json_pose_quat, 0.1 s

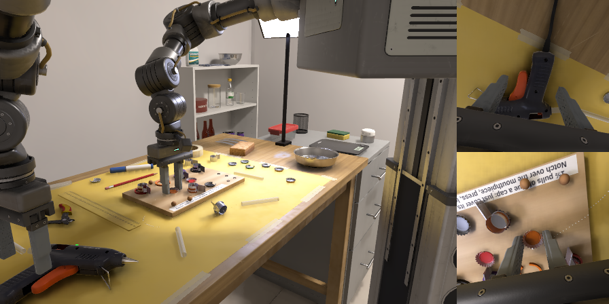R 430 -229 28, 0 0 -100, 67 75 0, 31. L 596 140 66, 0 0 -100, 89 -45 0, 75. Base. Camera 291 580 357, -1 -96 -28, -100 1 0
{"right": {"position": [0.430, -0.229, 0.028], "rotation": [0.001, 0.357, 0.934, 0.000], "gripper": 0.031}, "left": {"position": [0.596, 0.140, 0.066], "rotation": [0.001, -0.851, -0.525, -0.001], "gripper": 0.075}, "base": [0.000, 0.000, 0.000]}

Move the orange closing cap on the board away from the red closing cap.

{"right": {"position": [0.430, -0.228, 0.028], "gripper": 0.046}}
